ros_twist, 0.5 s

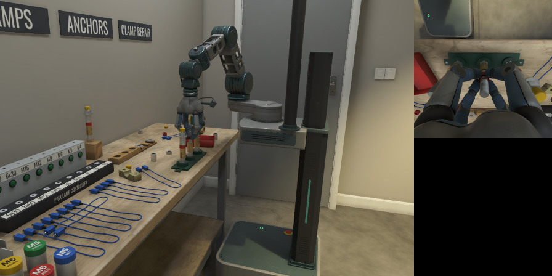R 323 345 114, 0 -1 -100, 70 72 0, 18, tips 0 -17 157, 20 0 157, 0 20 157, -18 0 157. Base. Camera -161 1585 452, 30 -92 -26, -95 -32 1

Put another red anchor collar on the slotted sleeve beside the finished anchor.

twist: {linear: {x: 0.000, y: 0.000, z: -0.024}, angular: {x: 0.00, y: 0.00, z: 0.00}}
gripper: {position: 0.025}
thumb: {thumb_x: 0.000, thumb_y: -0.025, thumb_z: 0.008}
index: {index_x: 0.033, index_y: 0.000, index_z: 0.011}
middle: {middle_x: -0.004, middle_y: 0.036, middle_z: 0.012}
ring: {ring_x: -0.029, ring_y: 0.000, ring_z: 0.009}
cmd_vel: {linear: {x: 0.000, y: 0.000}, angular: {z: 0.000}}
